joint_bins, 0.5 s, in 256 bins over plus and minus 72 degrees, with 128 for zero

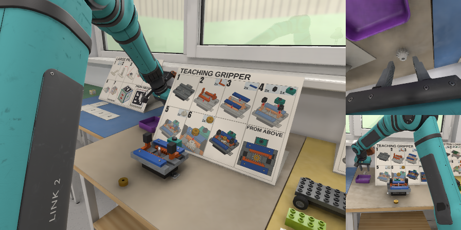R joints -5 25 93 -30 44 63, 944 5 44, 38 -31 -87, 63 77 0, 44. Camera 78 -177 351, 92 19 -35, 20 -98 -1

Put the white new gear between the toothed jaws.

128 129 128 128 127 128 102
